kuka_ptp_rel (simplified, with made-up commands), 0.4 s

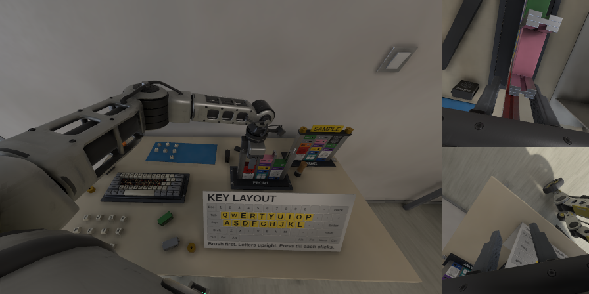R joints 110 94 -102 127 -86 97 -36, 300 -379 260, 0 0 -100, -94 35 0, 44. L joints 82 13 -98 73 -94 78 -12, 496 38 118, 0 0 -100, -95 -30 0, 44. Torso joints 480. Base. Head 19 45. Camera 117 27 555, 67 23 -71, 33 -94 0

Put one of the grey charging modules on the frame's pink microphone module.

L: PTP_REL {A1 5.20, A2 1.29, A3 2.86, A4 2.94, A5 3.41, A6 5.34, A7 0.81}
